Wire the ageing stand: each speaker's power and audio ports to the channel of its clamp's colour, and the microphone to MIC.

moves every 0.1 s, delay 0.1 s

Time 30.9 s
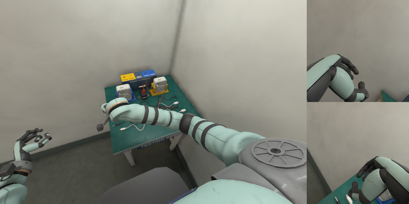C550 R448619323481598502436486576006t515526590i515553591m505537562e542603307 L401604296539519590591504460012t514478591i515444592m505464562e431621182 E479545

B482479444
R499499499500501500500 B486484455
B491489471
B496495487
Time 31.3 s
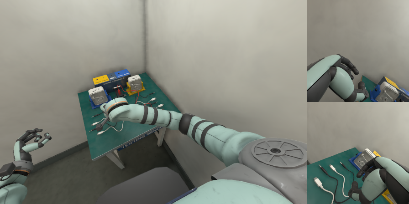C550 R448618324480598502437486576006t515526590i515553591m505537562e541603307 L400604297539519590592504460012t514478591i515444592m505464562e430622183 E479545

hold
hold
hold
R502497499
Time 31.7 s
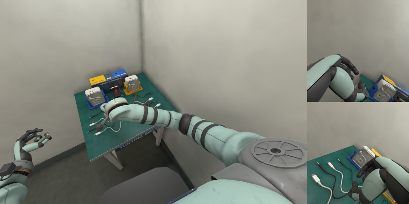C550 R448619324481598502437486576006t515526590i515553591m505537562e543603307 L401604297539519590592504460012t514478591i515444592m505464562e432621183 E479545

hold
hold
hold
hold
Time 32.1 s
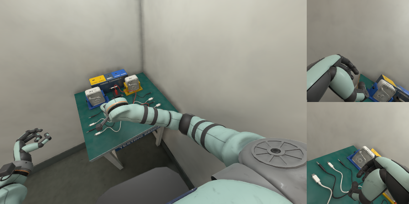C550 R448618324481598502437486576006t515526590i515553591m505537562e542603307 L401604296539519590592504460012t514478591i515444592m505464562e431621183 E479545

R499501499499500501500
R494513496493503504500
R487531491485506510500e497520477
R482545487480509514500e497528465
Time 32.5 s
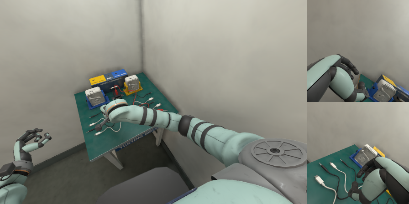C550 R446623322476597495440489579006t515526590i515553591m505537562e542604306 L401604296539519590592504460012t514478591i515444592m505464562e431621183 E479545

R484545486481510514500e497525465
R490530489487507510500e499516475
R496512495495503505500
R500502498499501502500
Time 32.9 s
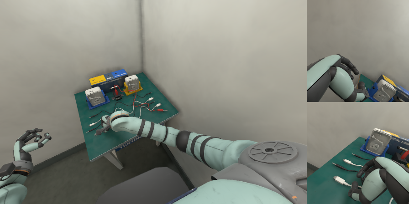C550 R439639317459588477451500587006t515526590i515553591m505537562e541614292 L401604297539519590592504460012t514478591i515444592m505464562e431621183 E479545

hold
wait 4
R502498500
hold
hold
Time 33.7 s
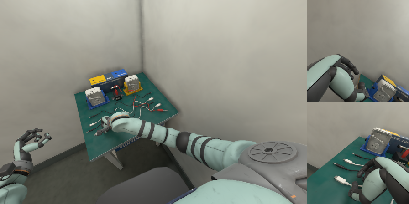C550 R439640317458588477451500587006t515526590i515553591m505537562e541615292 L401604297539519590592504460012t514478591i515444592m505464562e431621183 E479545

hold
R496505496500500499500e496497504
R491512493501501498500e493494506
R492513495e493496503
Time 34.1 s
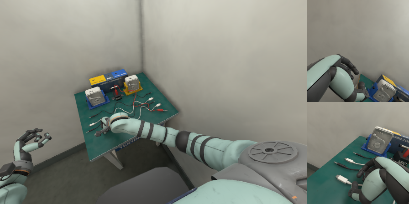C550 R438642316459588477451500587006t515526590i515553591m505537562e540614292 L401604297539519590592504460012t514478591i515444592m505464562e431621183 E479545

R495512497e495499499
R498509498
R500506499
R501503499
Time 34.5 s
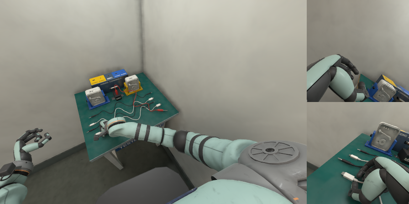C550 R435647315460589478452500588005t515526590i515552591m505537562e538613292 L401604297539519590592504460012t514478591i515444592m505464562e431621183 E479545

R502502499
Rt499500501
Rt499505501i500496501
hold
Rt499504500i500496500
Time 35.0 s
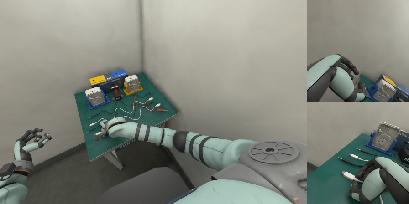C550 R435647315460589478452500587004t515527590i515552591m505537562e538613293 L401604297539519590592504460012t514478591i515444592m505464562e431622183 E479545

R501502500t499503500i500495500
hold
Ri500496500
Rt499503500i500496500
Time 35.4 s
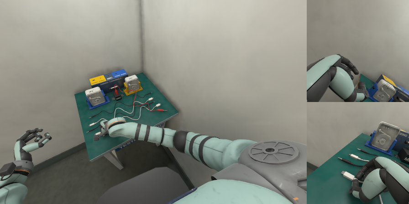C550 R435647315460589478452500588000t516531590i515547591m505537562e538613293 L401604297539519590592504460012t514478591i515444592m505464562e431622183 E479545

Rt499500500i500499500
Rt500504498i501496498m500500498
Rt499502498i500498498m500500497
Rt499503499i500497499
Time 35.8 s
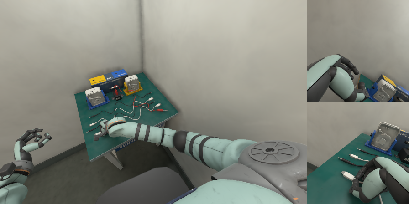C550 R435647315460589478452500588000t516532590i516546591m505537561e538613293 L401604297539519590592504460012t514478591i515444592m505464562e431622183 E479545

Ri501496499m500500498
Rt500504499m500500498
hold
Rt500506497i501495497m500500498
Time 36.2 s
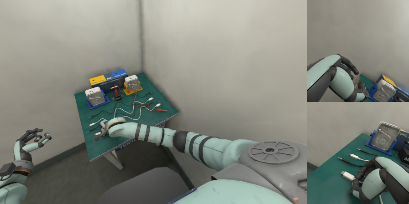C550 R435647315460589478452500588000t516532590i516545591m505537559e538613292 L401604297539519590592504460012t514478591i515444592m505464562e431622183 E479545

R501499499i501494497
R501494499t500507497
R500485499i501493496
R501475499t500508496i500492495m500500499e498495507
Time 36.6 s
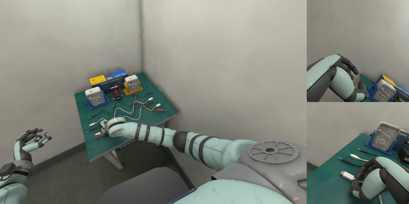C550 R435646315460589478452500588000t516532590i517545591m505537557e538613292 L401604297539519590592504460012t514478591i515444592m505464562e431621183 E479545

R501466500m500500498e499489517
R501461500m500500498e499482526
R501460499m500500498e499477529
R501463500t502510494i502490494m500500498e498476526
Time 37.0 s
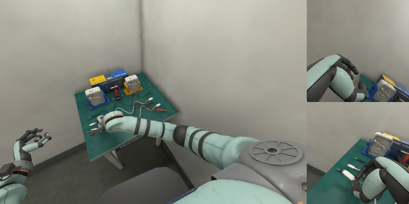C550 R435633315460589478452500588000t514532590i516546592m506537555e538609299 L401604296539519590592504460012t514478591i515444592m505464562e431621183 E479545

R501469500t502512493i502489493m500501498e496482517
R501475499t501508496i501492496e496490509
R501483499i501492495
R501492499
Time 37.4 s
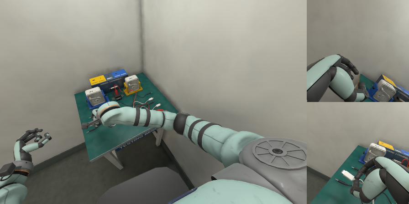C550 R435620315460589478452500588000t514532590i516546592m506538553e537601307 L401604296539519590592504460012t514478591i515444592m505464562e431621183 E479545

hold
hold
hold
R501499501501499499500
R502499503501497498500
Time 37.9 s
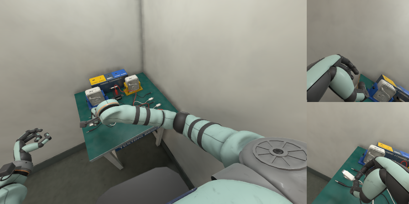C550 R435618315460589478452500588000t514532591i516546592m506538553e536601307 L401604296539519590592504460012t514478591i515444592m505464562e431621183 E479545

R503498506501494497500e500498501
R503499511502491495500e498498501
R504499515504488493500e497495504
R505499519506485491500e496492506
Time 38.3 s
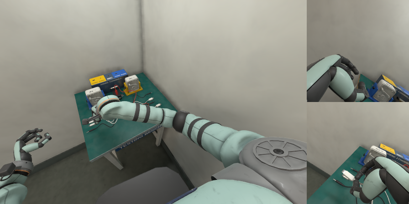C550 R436618319469592476442501581000t514532591i516546592m506538553e535599309 L401604297539519590592504460012t514478591i515444592m505464562e431622183 E479545

R506498524509481489500e494488507
R508497529512478487500t502509495i502491495e491485509
R509495534517475485500t502511493i502489493e490483510
R511494538522472483500t503513492i503488492e490483509
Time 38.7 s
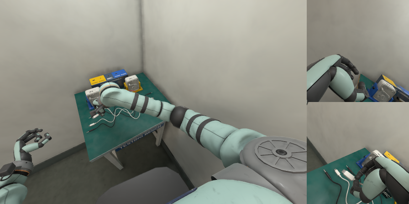C550 R439618329489598483423503564000t514532591i516546592m506538553e533595311 L401604296539519590592504460012t514478591i515444592m505464562e431621183 E479545

R513493541527470483500t503515491i503486490e493485508
R514492543532469486500t503516490i503485489e501492506
R515491544535470490500e509500503
R516490544535472493500t502513492i502488491e515506501
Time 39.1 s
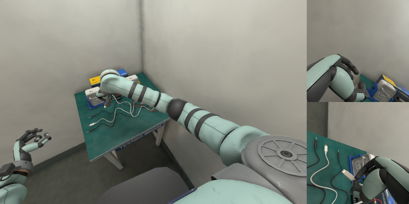C550 R445616349512596524403506525000t514532591i516545592m506538553e531588315 L401604296539519590592504460012t514478591i515444592m505464562e431621182 E479545

R518489542533475496500t503515491i503486490e520511499
R518488541530477499500t503516490i503485489e522513498
R519488540527481502500t503518488i503484487e521513497
R519488537524485503500e518511497
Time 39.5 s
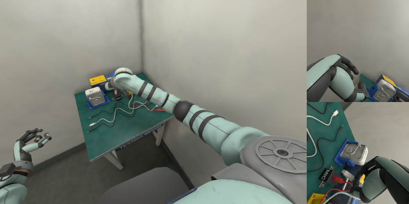C550 R451611370499572569401508489000t515532591i516545592m506538553e539592315 L401604296539519590592504460012t514478591i515444592m505464562e431621183 E479545

R519488534520488503500e514507497
R519489531516490504500e510504498
R518488528514493504500e508502500
R517489525512495503500t503514491i503487490m500500499e506501501
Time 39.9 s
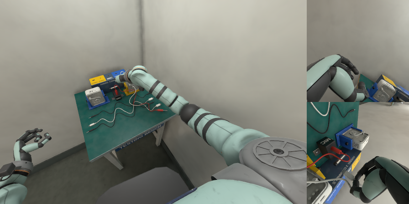C550 R458605386480548585404508473000t514532591i516546592m506538553e546596314 L401604296539519590592504460012t514478591i515444592m505464562e431621182 E479545

R515491521509497502500t502512493i502489492e504499502
R513492516507498502500t501509495i501491495e502498501
R510493511505499502500e501499501
R506495506503500501500t501510495e500499501
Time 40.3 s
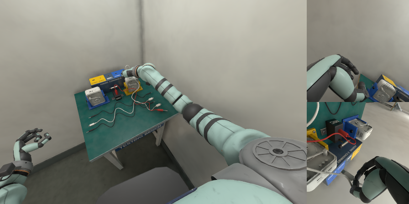C550 R465601396473534590406509468000t515532591i518545592m506538552e548596314 L401604296539519590592504460012t514478591i515444592m505464562e431621182 E479545

R503497502t502509496
Rt503510495i498493496
R500499498t503510494m500500501
Rt503510494i499491494
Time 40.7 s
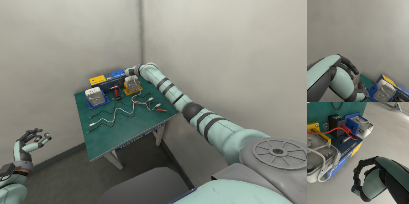C550 R466600398473532591405509469000t513536589i518542591m506538552e548595314 L401604296539519590592504460012t514478591i515444592m505464562e431621182 E479545

Rt504511494i501489493
Ri502489493
Rt504510494i502490493
Rt504507496i502493495m500500499
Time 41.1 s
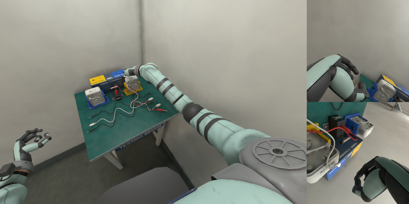C550 R466601398473532591405509469000t512536590i517542591m506538553e548596314 L401604296539519590592504460012t514478591i515444592m505464562e431621182 E479545

Rt503503498i501497498m500500498
Rt503500499i501500499m500500499
Rm500500502
Rm500499504
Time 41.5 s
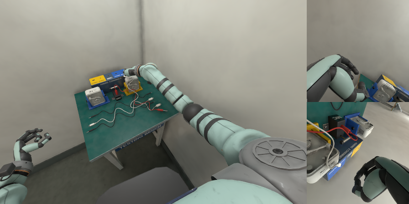C550 R466601398473532591405509469000t512535590i517542591m506538552e548596314 L401604296539519590592504460012t514478591i515444592m505464562e431621182 E479545

Rm500499504
hold
Rm500500502
Ri500499499
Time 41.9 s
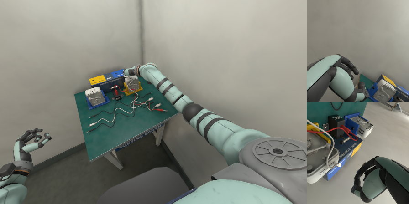C550 R466601398473532591405509469000t513535589i517543591m506537556e548596314 L401604296539519590592504460012t514478591i515444592m505464562e431621182 E479545

R501499499498501501500
R501500500495502502500
R500501500492504503500
R500502499488507505500
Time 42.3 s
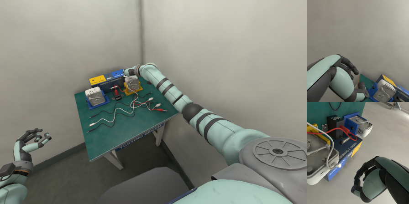C550 R466601398474535590405506470000t513535589i517543591m506537557e548595314 L401604296539519590592504460012t514478591i515444592m505464562e431621182 E479545

R500503499484510507500e493498500
R501504499481512508500
R501505499479515510500e491498500
R500506499476518512500e489497500
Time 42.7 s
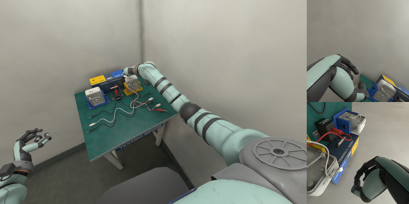C550 R466604398482553583402491484000t513535589i517543591m506537557e545595314 L401604296539519590592504460012t514478591i515444592m505464562e431621182 E479545

R500505499474521513500e487497500
R500504498473523515500e486497499
R500505498473526517500e486497498
R500504499474529517500t501501499e486496498
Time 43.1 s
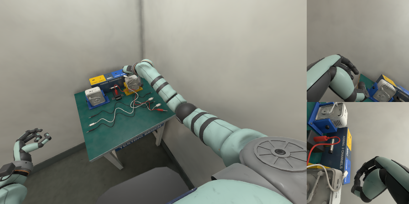C550 R466608397491579560406472522000t513535589i517543591m506537557e539594314 L401604296539519590592504460012t514478591i515444592m505464562e431621182 E479545

R500503499475531518500e485497498
R500502499476532519500e485497497
R500501499478533520500t501501500e486496497
R501500500480534520500e486495497
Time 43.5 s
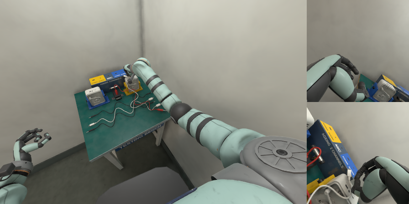C550 R466610396487595530437469571000t513534589i517543591m506537557e533593313 L401604296539519590592504460012t514478591i515444592m505464562e431621182 E479545

R501499501483533519500e486496497
R502499501486532518500e487496497
R502498502488531516500
R502497502491528515500e489496498
